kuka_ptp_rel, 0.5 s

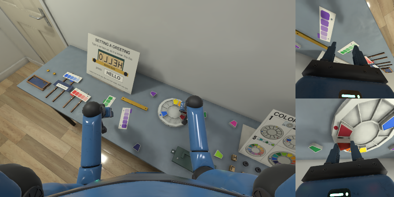R joints 1 3 99 -4 -83 13, 521 -236 55, 31 -7 -95, 23 97 0, 36. L joints 3 -6 118 0 -90 4, 467 236 109, 36 2 -93, -11 99 -2, 53. Torso joints 735. Base. Head 0 57. Camera 100 0 848, 54 0 -84, 0 -100 0

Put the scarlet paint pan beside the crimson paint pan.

R: PTP_REL {A1 0.03, A2 0.36, A3 -3.51, A4 -0.02, A5 3.14, A6 0.20}
R: GRIP(25.7)
